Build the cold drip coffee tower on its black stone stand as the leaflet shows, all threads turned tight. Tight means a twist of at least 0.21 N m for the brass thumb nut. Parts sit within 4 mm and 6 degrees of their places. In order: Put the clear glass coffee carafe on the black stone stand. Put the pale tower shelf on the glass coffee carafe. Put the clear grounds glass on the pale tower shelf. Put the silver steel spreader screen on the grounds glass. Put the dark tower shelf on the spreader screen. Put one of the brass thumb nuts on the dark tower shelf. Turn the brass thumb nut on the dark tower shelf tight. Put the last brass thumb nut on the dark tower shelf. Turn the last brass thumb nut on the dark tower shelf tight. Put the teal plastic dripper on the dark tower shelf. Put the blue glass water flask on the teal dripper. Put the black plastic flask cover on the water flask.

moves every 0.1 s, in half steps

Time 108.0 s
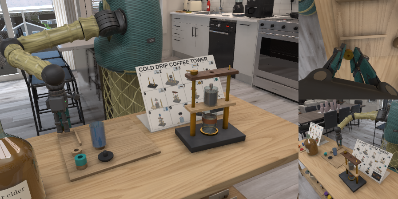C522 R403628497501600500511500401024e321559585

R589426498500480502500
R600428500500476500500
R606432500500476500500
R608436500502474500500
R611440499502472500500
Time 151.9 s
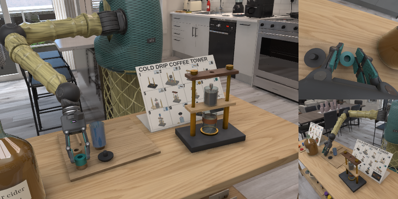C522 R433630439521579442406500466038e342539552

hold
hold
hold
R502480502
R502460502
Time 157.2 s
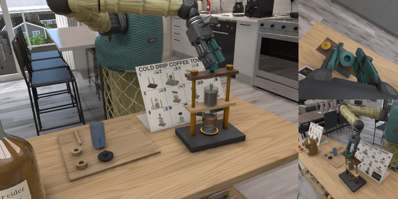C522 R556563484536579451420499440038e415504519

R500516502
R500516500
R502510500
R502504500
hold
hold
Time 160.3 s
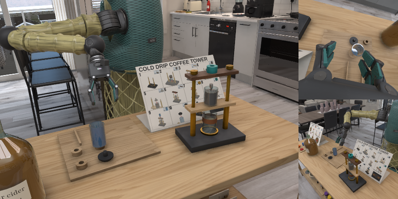C522 R449598486517581444404500471077e330545568

R445544483
R469534485
R487522489
R497512492
hold
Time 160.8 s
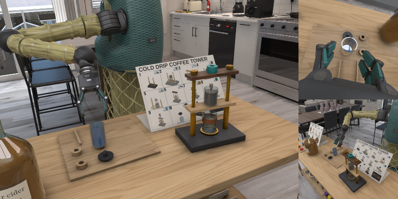C522 R440607482517581444404501472077e326548574

hold
hold
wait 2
R504498502
hold
hold
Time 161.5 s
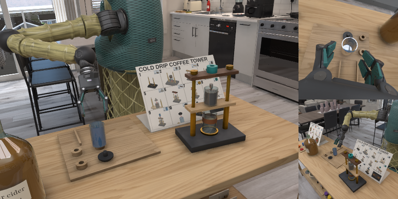C522 R441607482517581444404501472077e326548573

hold
R503514490
R508532479500500502500
R511546469
R511552465
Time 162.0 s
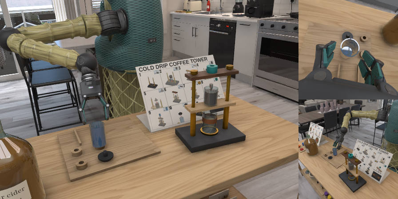C522 R442614477516582444404500472077e329546569

R511552465
R513548467
R511538473
R506526480
R503512492
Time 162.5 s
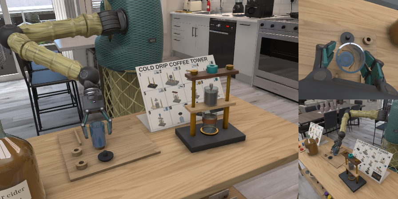C522 R444625469516581444404500472077e336542560

hold
hold
R500498502500500500471
R500500500
hold
hold
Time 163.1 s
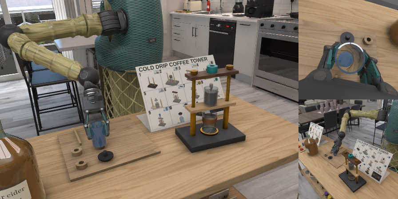C522 R444625469516581444404500472056e336542560

hold
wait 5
R500484502
R502464502
R516448504
R534440505
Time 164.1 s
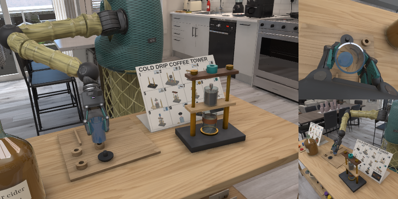C522 R445619469516581444404500472056e335542561

R556430507500496500500
R571418511500494500500
R581414514500492502500e536472457
R585414514500492502500
R585418514500490500500
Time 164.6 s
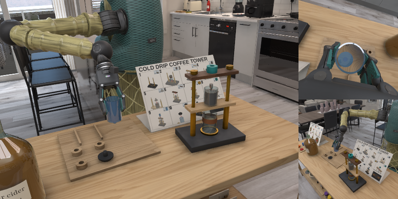C522 R461600472518582445405499467056e343535551

R583414512500490500500
R585416514500490500500
R587418514500490500500
R587418514500490500500
R587418514500488500500
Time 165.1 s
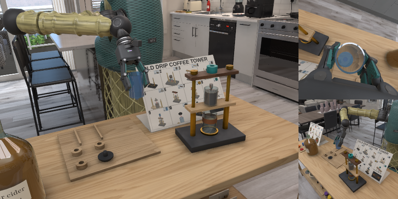C522 R486576475523582447409499458056e358522540

R589422515500488500500e564454464
R595426515500488500500e570452464
R597432515500490500500e576452465
R599436515500490500500
R603444516500490500500
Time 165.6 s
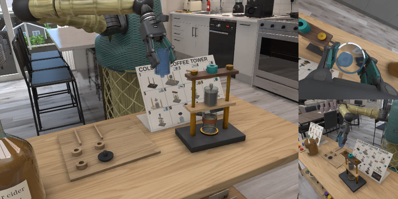C522 R512557478528582450414499449056e377509530

R609452518498490500500
R613462519498490500500
R613470519500492500500
R607484518500492500500e594478479
R597496515
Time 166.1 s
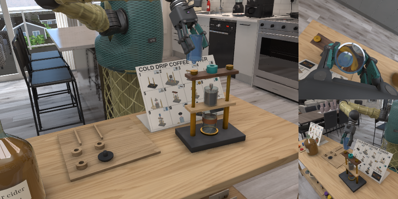C522 R539548482531582453418498443056e403498523

R577506511500496498500
R555508509500496498500
R535506507
R520504504
R510502503
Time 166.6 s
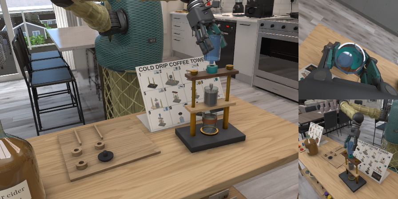C522 R555550484533582454420499440056e416496521

hold
hold
hold
hold
R500502500
R500508500
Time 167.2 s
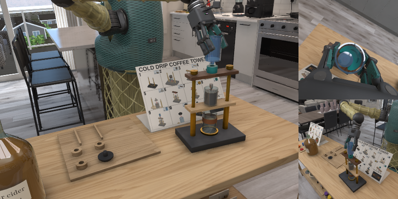C522 R556550484533582454420499440056e417496521

R500510500
R500510500
R500512502
R500516502
R500516502
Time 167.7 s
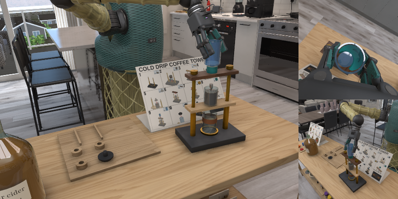C522 R556554484533582453420499440056e417497520

R502514502
R502508502
hold
hold
R500500500500500500518
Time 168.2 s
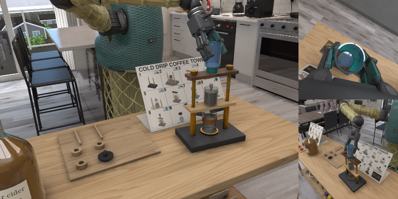C522 R556556484533582453420499440057e417498520

hold
hold
hold
R500496504
R495482512
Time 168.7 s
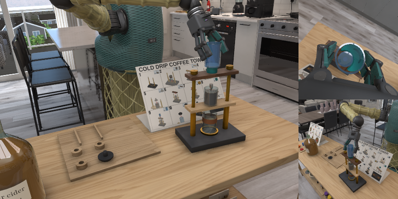C522 R555555484533582453420499440074e416498520

R486464521500498500500
R477440532500494500500
R470418539498490500500
R466400537498496500500e460472518
R469388529500504500500
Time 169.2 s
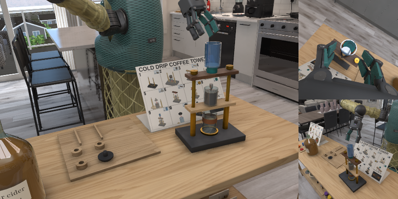C522 R548535493536581454422499437074e408492524

R474382520502508500500
R477380510502510500500
R478388500500510500500
R476404494500510500500
R463438488500508500500e481488512
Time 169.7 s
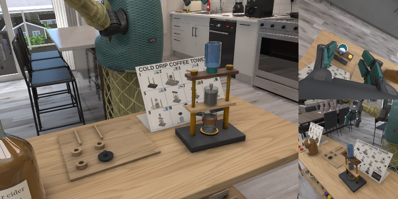C522 R542507494532581451417499444074e405481530

R445472483500506500497e461508508
R426516477500506500500e437530506
R414546474500506500500e423544505
R412568474498506500500e417556506
R414580476498506500500
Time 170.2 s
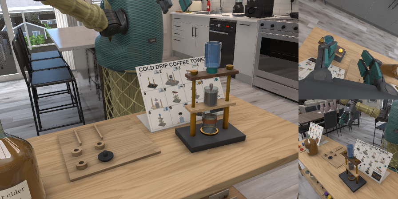C522 R520516488530581449414499449071e388489532

R418588476500508500500
R420590476500508500497
R422592478500508500500
R424592479500508500500
R426594479500506500500
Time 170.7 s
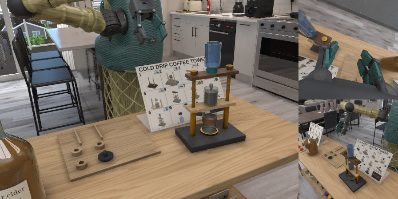C522 R499541482527580447411500455068e368506537

R428596479500506500497
R428596479500508500500
R428596479498508502500
R428596477498508502500
R430598477500506500500
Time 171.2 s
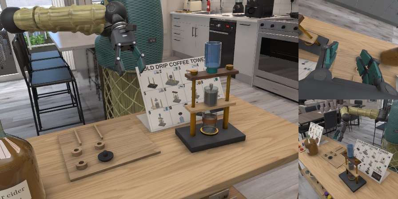C522 R479567476523580445408499461065e352522544

R432598475500506500500
R432598475498506500500
R434598474498506500500
R436600472500506500500
R441600470500506500500
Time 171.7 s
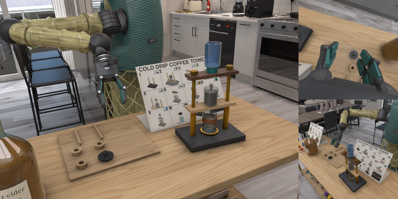C522 R462592469521580443406500465065e342535553

R447600469
R455598466500504500500
R465588467
R479568470
R490550475
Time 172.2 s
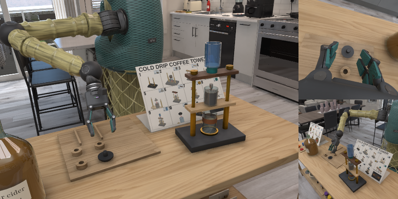C522 R451618460519580443405500468065e341538554

R500530482
R503518490
R503506494
hold
hold
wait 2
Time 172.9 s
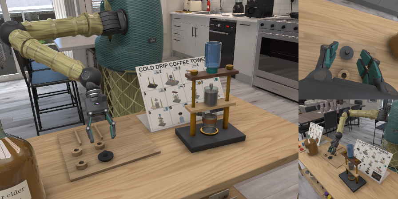C522 R451621457519580443405500468065e343537552

hold
R502496502
hold
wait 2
R503512492498500500479
R506524482498500500474e514502483
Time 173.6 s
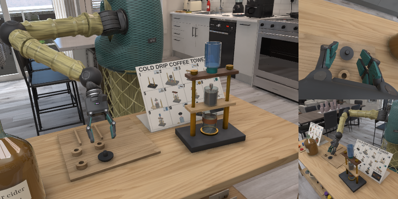C522 R451621457519580443405500468065e343537551

R510532475e522500478
R510536475
R508530479
R505520486
R505508492
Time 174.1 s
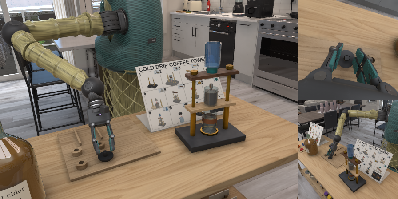C522 R453630451519579442405500468039e349537545

hold
hold
R500498502500500500461
hold
hold
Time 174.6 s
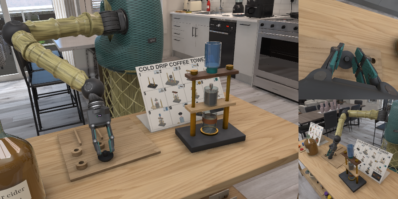C522 R453631450520579442405500468025e350537545

hold
hold
hold
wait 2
R506480505
R513456507
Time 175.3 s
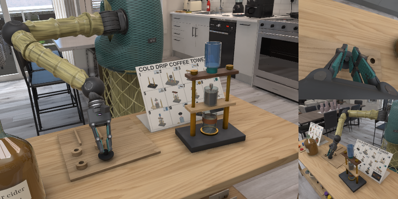C522 R454628451520579442405500468016e349537545

R531430511500498500500
R549414515500496500500
R562406520500496500500
R566402524500494500500
R570400525500492500500
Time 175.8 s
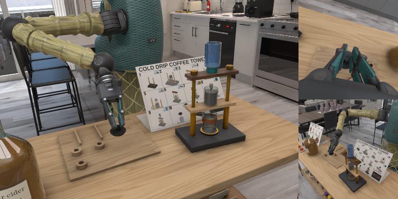C522 R468604455522579443407500464016e351532544

R570400523500492500500
R570400523500492502500e530472479
R570400523500492500500e532470479
R570402525500492500500
R570400525500492500500
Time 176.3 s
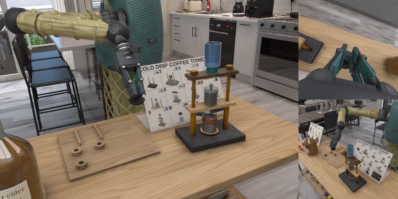C522 R485581461526579444409500458016e359523539

R572404525500490500500
R574404525500490500500
R576406527500492502500
R578410528500492502500
R584414530500490500500
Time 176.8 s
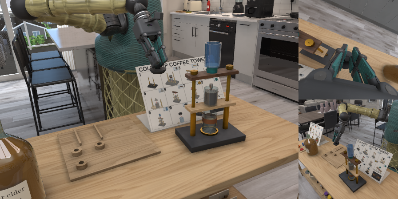C522 R505555467529579447413499450016e372509533

R588418530500490500500e566452480
R591424531500492500500e570454481
R595434533500492500500
R603442536500492500500
R607454538500494500500
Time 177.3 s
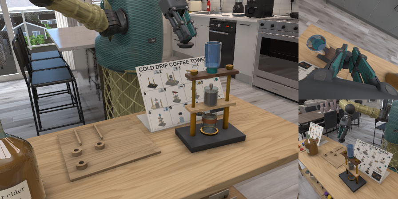C522 R533535476533580450418499443016e393495528

R605470538498494498500
R597486535498494498500
R578498527e569486489
R558504520500498500500e553496491
R539508514500498500500
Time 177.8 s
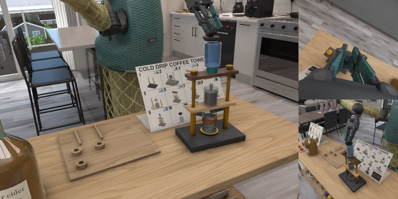C522 R554533483535580451420498441016e413488525

R523506510
R510500505
hold
hold
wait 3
R500500502
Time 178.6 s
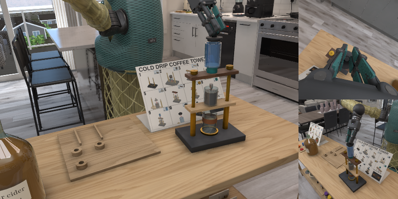C522 R556534484535580451420499440016e416488524

hold
R500500500
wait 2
R500504502
R498508502
R498510500
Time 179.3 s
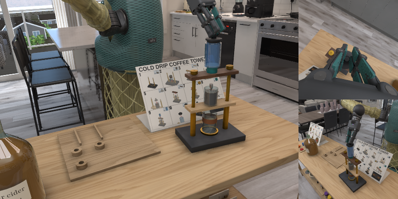C522 R556535484535579451420498440016e415488524

R500512500502500500500
R502512502
R502512502
R502508502
hold
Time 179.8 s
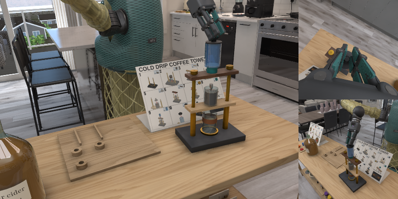C522 R556538484535580451420499440016e415489524

hold
R500502500500500500519
hold
hold
hold
R500496504
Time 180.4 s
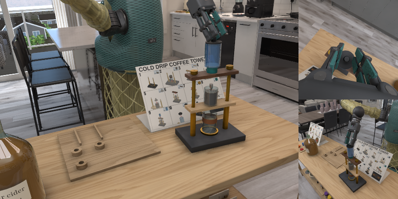C522 R556538484535580451420499440035e415489524

R495484512
R486468521
R477448532
R472434540
R472432544
